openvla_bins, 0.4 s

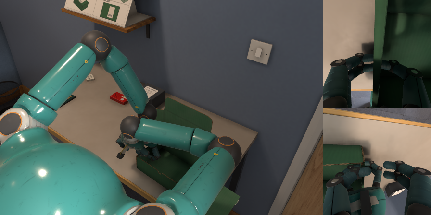R -111 167 1079, -7 45 89, -86 -47 17, 24, tips 0 -21 129, 12 20 131, -12 20 130. L -57 208 1134, -2 79 61, 77 40 -49, 5, tips 0 10 126, 12 -12 131, -12 -12 130. Base. Camera 871, 2 -79 -61

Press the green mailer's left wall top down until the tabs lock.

128 128 128 128 128 128 71 128 128 128 128 128 128 128 128 128 128 129 129 128 128 128 3 128 131 131 128 128 128 128 127 128 128 128 128
